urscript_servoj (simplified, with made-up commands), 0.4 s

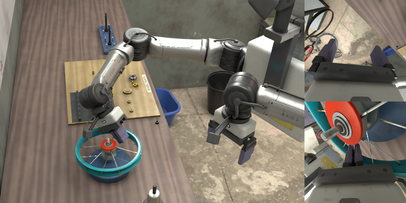R joints 97 46 -102 80 -46 81 3, 562 -242 935, -27 55 -79, 31 -73 -61, 3. L joints 122 32 -98 94 118 -97 62, 500 136 1140, 0 0 -100, 0 -100 0, 94. Torso joints 223. Base. Camera 1157 561 1830, -54 -60 -60, -77 64 5
right: servoj([1.6846, 0.8107, -1.7848, 1.3918, -0.8060, 1.4139, 0.0598])
right: rq_move(246)
left: servoj([2.1364, 0.5574, -1.7121, 1.6408, 2.0592, -1.7001, 1.0817])
left: rq_move(0)
set_torso([0.223])
set_base([0.000, 0.000, 0.0000])

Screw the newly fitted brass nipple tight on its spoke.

right: servoj([1.6833, 0.8135, -1.7845, 1.3966, -0.8075, 1.4119, 0.0609])
right: rq_move(245)
set_base([0.000, 0.000, 0.0002])
